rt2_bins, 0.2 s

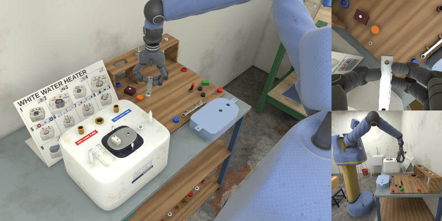R 805 -206 212, 1 0 -100, -71 -70 -1, 16, tips 0 -21 158, 15 17 159, -15 18 160. Base. Camera -12 527 1113, 50 -52 -70, -67 -74 7

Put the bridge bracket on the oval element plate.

0 114 156 149 127 129 154 253 128 128 128 128 128 128 128 128 128 128 128 128
